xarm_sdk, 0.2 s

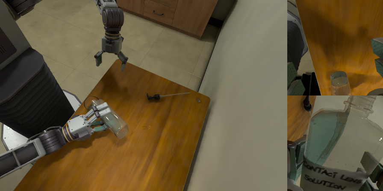R 600 47 886, 58 81 5, -17 6 98, 80. L 466 286 861, 10 -36 -93, 97 24 1, 112. Camera 802 -172 1524, -16 50 -85, 90 43 8
right.set_servo_cartesian([599.5, 46.7, 886.4, 87.1, 9.7, 144.1])
right.set_gripper_position(606)
left.set_servo_cartesian([465.6, 286.1, 861.0, 179.5, 22.0, 103.9])
left.set_gripper_position(850)

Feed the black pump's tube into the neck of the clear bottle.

right.set_servo_cartesian([601.0, 45.8, 878.2, 88.8, 3.4, 144.3])
right.set_gripper_position(561)
